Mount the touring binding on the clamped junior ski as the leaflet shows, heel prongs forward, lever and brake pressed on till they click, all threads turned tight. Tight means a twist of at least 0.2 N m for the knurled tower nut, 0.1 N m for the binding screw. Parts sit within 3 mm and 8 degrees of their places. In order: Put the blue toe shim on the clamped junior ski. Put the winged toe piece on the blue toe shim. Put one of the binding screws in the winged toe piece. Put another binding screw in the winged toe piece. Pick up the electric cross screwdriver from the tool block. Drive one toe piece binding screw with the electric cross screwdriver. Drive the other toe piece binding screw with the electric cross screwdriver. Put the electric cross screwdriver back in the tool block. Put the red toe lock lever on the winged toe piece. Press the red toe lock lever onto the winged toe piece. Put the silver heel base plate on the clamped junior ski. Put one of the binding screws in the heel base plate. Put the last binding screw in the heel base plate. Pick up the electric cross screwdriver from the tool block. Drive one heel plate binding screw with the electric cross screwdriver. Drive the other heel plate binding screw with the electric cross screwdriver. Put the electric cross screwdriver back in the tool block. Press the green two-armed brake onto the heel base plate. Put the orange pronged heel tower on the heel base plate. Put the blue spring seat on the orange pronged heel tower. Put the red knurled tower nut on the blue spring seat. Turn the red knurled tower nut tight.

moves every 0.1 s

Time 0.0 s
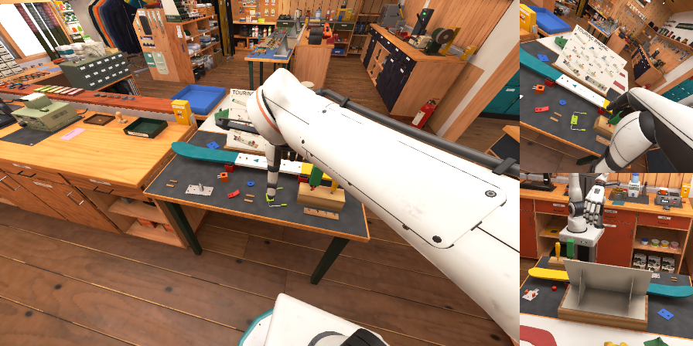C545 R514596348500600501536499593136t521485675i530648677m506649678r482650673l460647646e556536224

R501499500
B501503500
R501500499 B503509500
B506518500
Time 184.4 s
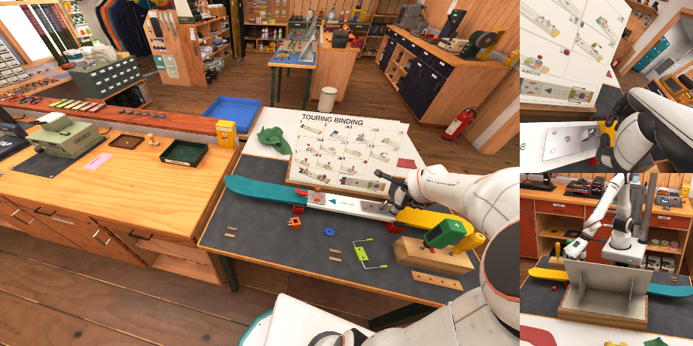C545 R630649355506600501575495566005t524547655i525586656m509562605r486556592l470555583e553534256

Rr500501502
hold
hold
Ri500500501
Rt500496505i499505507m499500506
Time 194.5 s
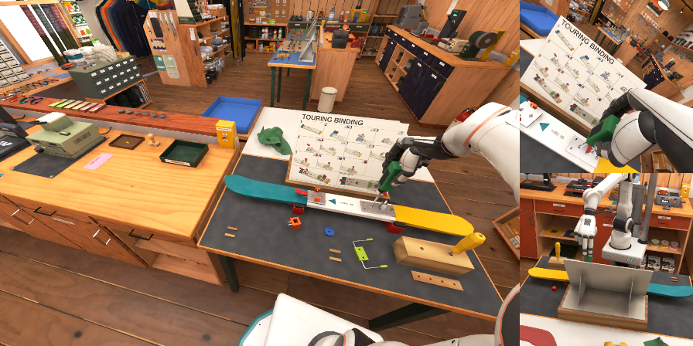C545 R610613360501600500523500597035t521538676i533595678m508595677r485561579l469559573e546533245

R500506499
hold
R500506499
hold
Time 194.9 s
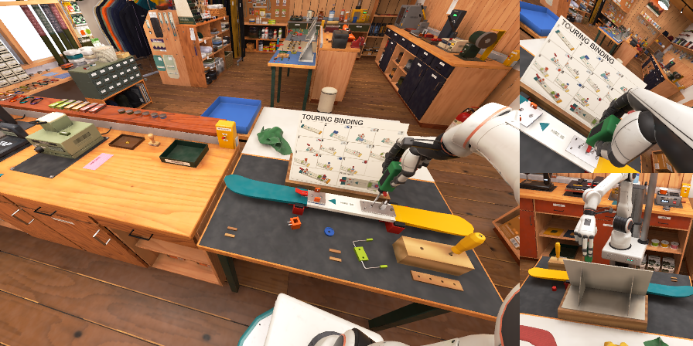C545 R610613360501600500523500597035t521538676i533595678m508595677r485561579l469559573e546533246

hold
hold
R499506499
hold
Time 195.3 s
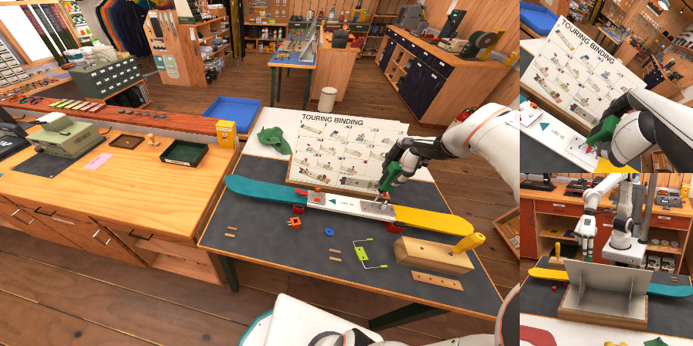C545 R610613360501600500523500597035t521538676i533595678m508595677r485561579l469559573e546533246

R500506499
R500506499t504540486
hold
hold
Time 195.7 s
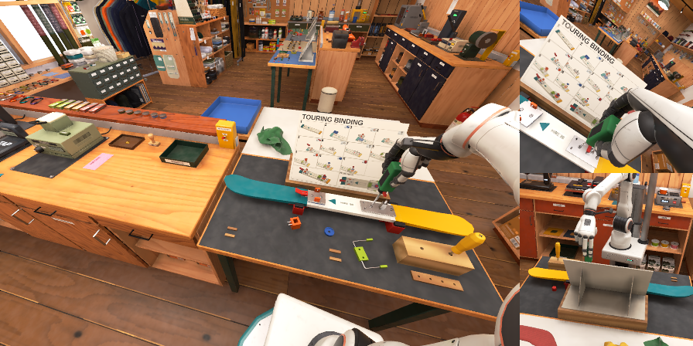C545 R610613360501600500523500597035t521538676i533595678m508595677r485561579l469559573e546533246

hold
hold
hold
hold
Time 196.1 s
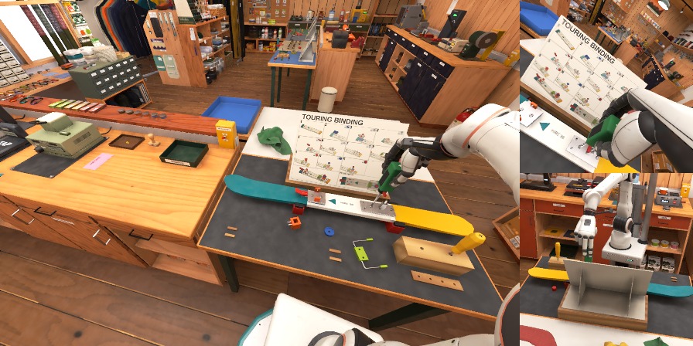C545 R610614360501600500523500597035t521538676i533595678m508595677r485561579l469559573e546533246

hold
hold
R500505499
hold
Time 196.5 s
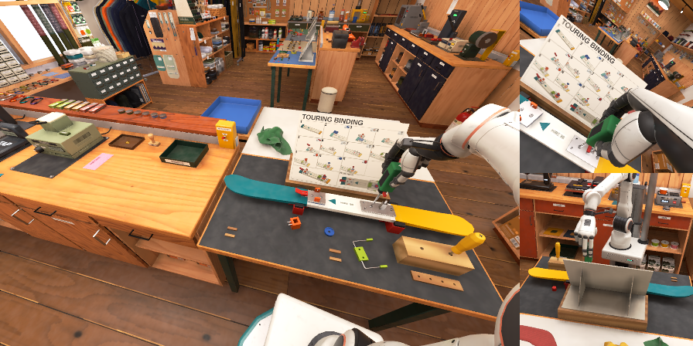C545 R610614360501600500523500597035t521538676i533595678m508595677r485561579l469559573e546533246

R500505499
hold
hold
hold
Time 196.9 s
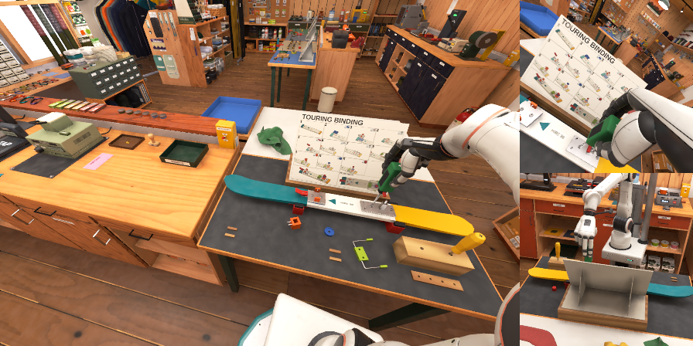C545 R610614360501600499523500597035t521538676i533595678m508595677r485561579l469559573e546533246

R500505499
hold
hold
R499505499
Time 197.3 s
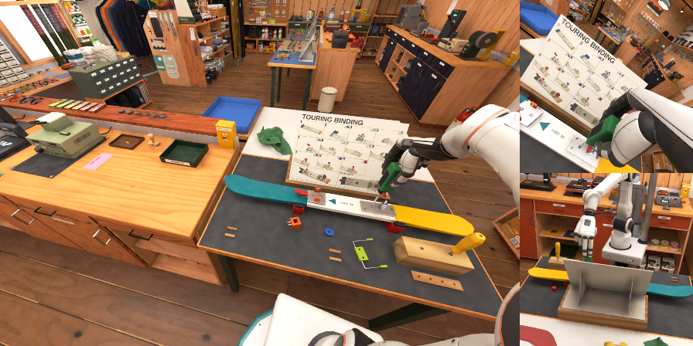C545 R610614360501600499523500597035t520538676i533594678m508595677r485561579l469559573e546533246

hold
hold
R500505499
Rt508540486m499480492
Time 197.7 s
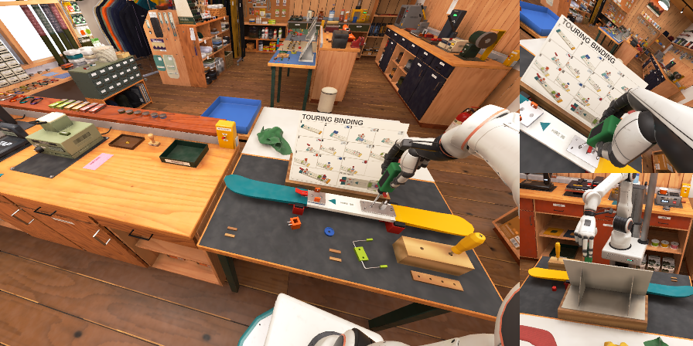C545 R610614360501600500523500597035t518538676i533594678m509596677r485561579l469559573e546533246

hold
hold
hold
Rt515541486i497480493m499478492
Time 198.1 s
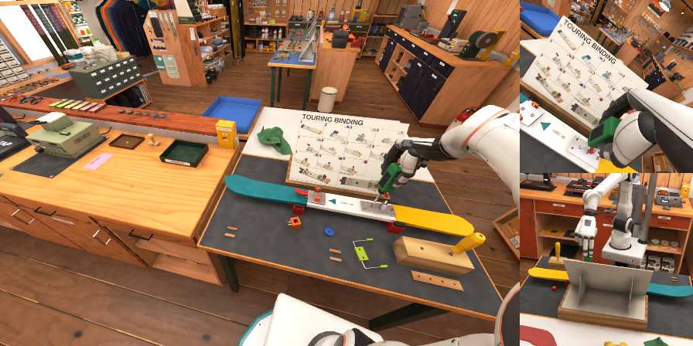C545 R610614361501600500522500598035t512538676i533591678m509597678r485561579l469559573e546533246

hold
Rt521542486i498483494
hold
R501505498t522542485i497483494m498477491
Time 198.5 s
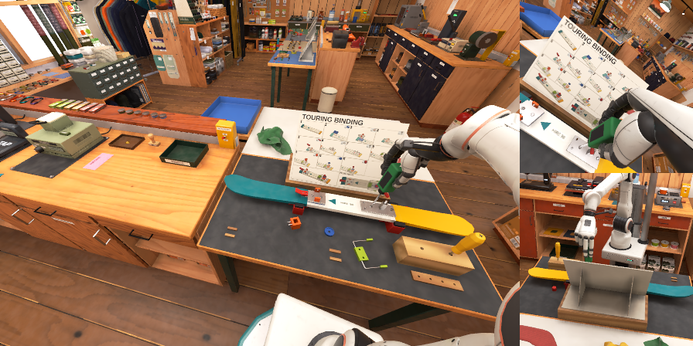C545 R610614360501600500521500598034t511538676i535590678m510597678r485561579l469559573e546533246

hold
Rt523542485
hold
Rt524542485i497482494
hold
Rt525543485
R500506499
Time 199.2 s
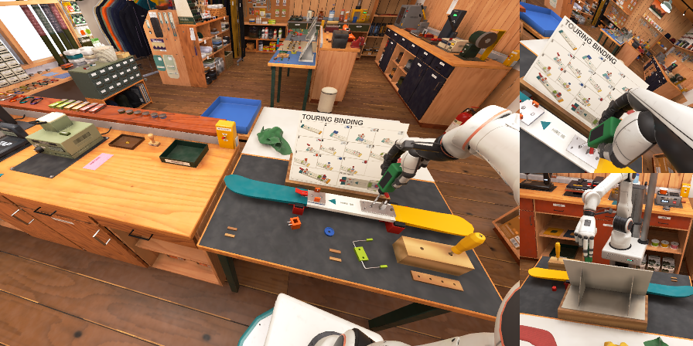C545 R610614360501600500520500598035t513538676i535590678m510597678r485561579l469559573e547533246

Rt526543484i496482494
hold
hold
hold
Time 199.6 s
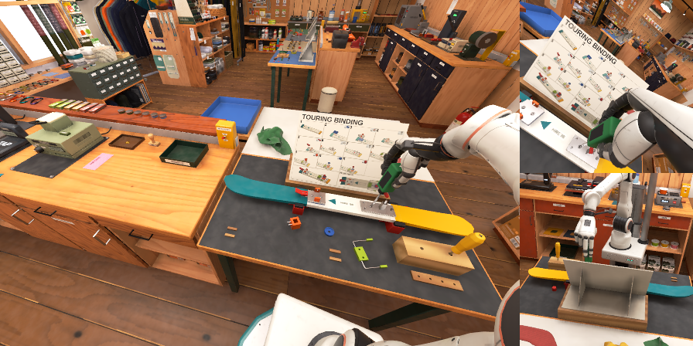C545 R610614360501600500520500598035t514538676i534591678m510597677r485561579l469559573e547533246

R500503499
R500500499500502500500
R500499499500496500500
R500498499500490500500t525543484i496480493m497477491
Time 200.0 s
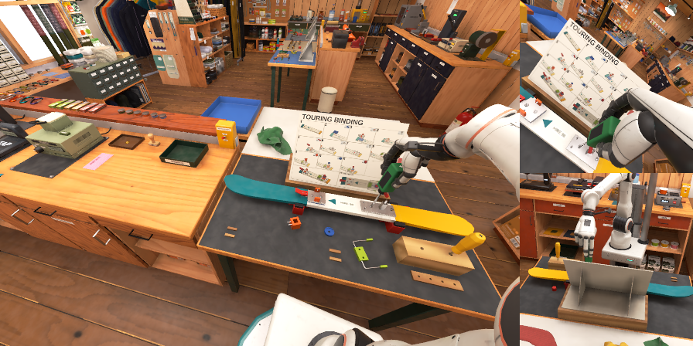C545 R610614360501600499516500599035t516538676i534592678m510596677r485561579l469559573e547533246

R500497499500490500500
R499496499500492501500
R499495499500494501500m499480492
R500494499501495500500
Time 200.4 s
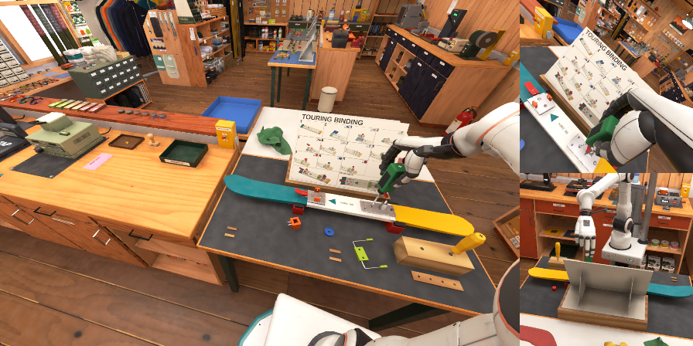C545 R610614360501600499497501600036t524537677i534593678m508594677r485561579l469559573e550533249

R499493499501496500500
R499492498501496500500
R499489498500497500500t513544484i497477492m500483493
R500486499500498500500t499542485i497478493
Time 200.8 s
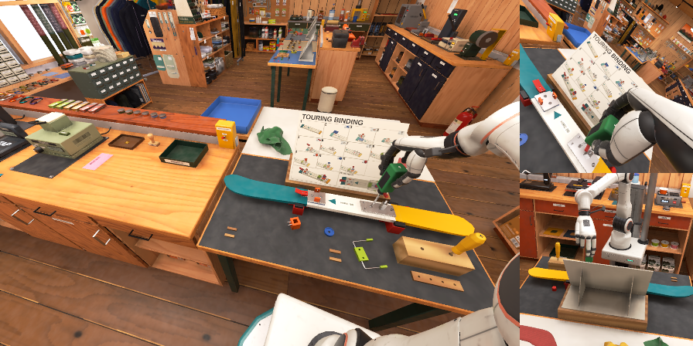C545 R610614359501600499489501599035t528537677i534595679m508593677r485561579l469559573e551533250

R499486499
hold
hold
Rt503542485
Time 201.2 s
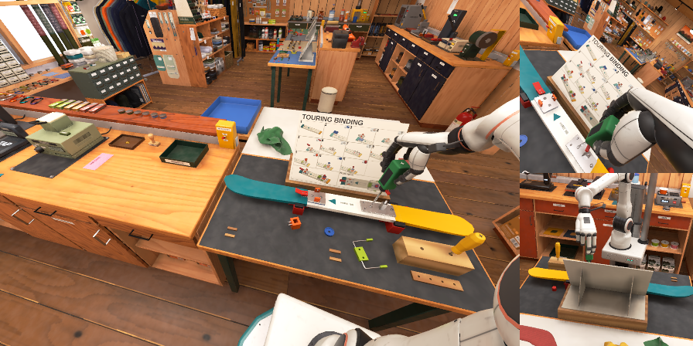C545 R610611360501600500489501599035t524538677i533595679m508594677r485561579l469559573e551533250

R500500499500500501500
R500499499
R502495495500501500500
R504488487500503500500
